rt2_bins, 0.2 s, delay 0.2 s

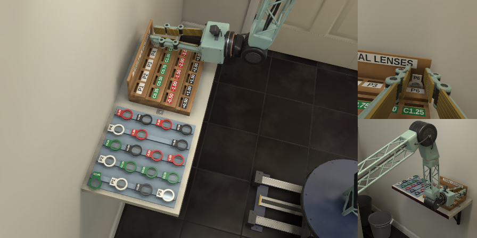R 1014 -152 78, 99 -1 -15, -1 -100 0, 34. Base. Camera 784 750 1146, 7 -48 -87, -97 -24 6

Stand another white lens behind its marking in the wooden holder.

0 114 156 138 132 152 131 206 128 128 128
